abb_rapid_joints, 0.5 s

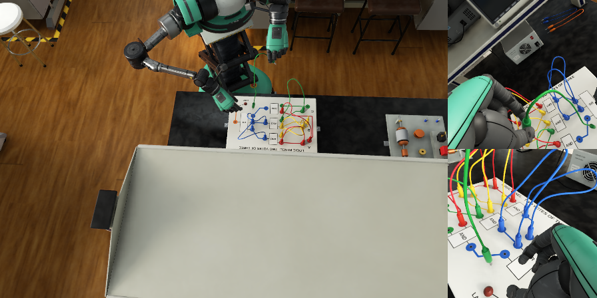R joints 89 76 -78 122 77 -45 60, 526 -170 103, 0 53 -85, 100 1 0, 19, tips 15 23 124, 15 70 126, 6 44 74, -10 40 66, -21 39 60. L joints 129 15 -72 71 88 -89 30, 558 -34 387, -1 -1 -100, -87 49 1, 1, tips 15 -36 124, 16 -58 125, 7 -45 62, -10 -43 56, -22 -42 51. Torso joints 165. Base. Camera 1245 -459 1396, -39 10 -92, 42 90 -8
T_ROB_R: MoveAbsJ [89.5,76.4,-77.6,122.0,76.5,-44.5,60.0], vmax, fine, tool0;
T_ROB_R: g_MoveTo 18.7;
T_ROB_R: Set_thumb [14.8,23.3,124.3];
T_ROB_R: Set_index [15.3,70.2,125.5];
T_ROB_R: Set_middle [6.0,43.7,74.2];
T_ROB_R: Set_ring [-9.6,40.0,65.7];
T_ROB_R: Set_little [-21.4,39.3,59.7];
T_ROB_L: MoveAbsJ [128.9,15.1,-71.6,70.6,88.3,-89.1,30.1], vmax, fine, tool0;
T_ROB_L: g_MoveTo 0.5;
T_ROB_L: Set_thumb [15.4,-36.0,124.2];
T_ROB_L: Set_index [15.8,-57.9,125.1];
T_ROB_L: Set_middle [6.5,-45.2,62.2];
T_ROB_L: Set_ring [-10.4,-42.5,56.1];
T_ROB_L: Set_little [-22.1,-42.1,50.8];
Set_torso [164.9];
Set_base [0.0,0.0,0.0];

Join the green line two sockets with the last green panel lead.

T_ROB_R: MoveAbsJ [88.6,68.8,-78.4,120.4,65.5,-46.6,68.0], vmax, fine, tool0;
T_ROB_R: g_MoveTo 18.9;
T_ROB_R: Set_thumb [14.9,23.0,124.3];
T_ROB_R: Set_index [15.1,70.0,125.5];
T_ROB_R: Set_middle [6.0,43.7,74.3];
T_ROB_R: Set_ring [-9.6,39.9,65.7];
T_ROB_R: Set_little [-20.8,39.1,58.9];
T_ROB_L: g_MoveTo 0.3;
T_ROB_L: Set_thumb [16.2,-52.0,118.3];
T_ROB_L: Set_index [18.5,-41.4,118.5];
T_ROB_L: Set_middle [6.5,-45.2,62.1];
T_ROB_L: Set_ring [-10.6,-42.8,56.1];
T_ROB_L: Set_little [-21.4,-41.3,50.5];
